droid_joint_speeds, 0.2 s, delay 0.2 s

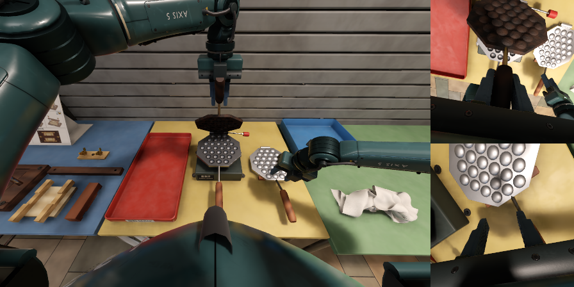R joints 98 64 -123 123 -115 52 -90, 414 -245 103, 28 13 -95, -36 -90 -23, 46. L joints 113 3 -101 59 -64 94 -125, 518 -13 351, -2 0 -100, -1 -100 1, 26. Torso joints 459. Base. Head 0 45. Camera 112 0 569, 71 0 -70, 0 -100 0

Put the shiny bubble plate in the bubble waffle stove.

[-0.18, 0.21, -0.06, 0.44, -0.67, 0.33, -0.19, 0.58, 0.00, 0.00, 0.00, 0.00, 0.00, 0.00, 0.00, 0.99, 0.002, 0.000, 0.000, 0.00, 0.00, 0.00]
